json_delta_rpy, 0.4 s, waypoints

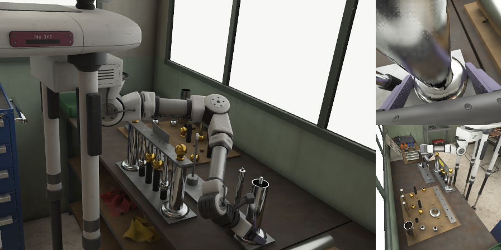R 531 -426 847, 77 -8 -64, -10 -99 0, 98. Base. Camera -276 -1025 1563, 60 71 -36, 78 -61 9

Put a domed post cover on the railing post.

{"arm": {"position": {"x": 0.0, "y": -0.1, "z": 1.0}, "rotation": {"roll": -0.2, "pitch": 0.4, "yaw": 0.0}, "grip": 0.99}}
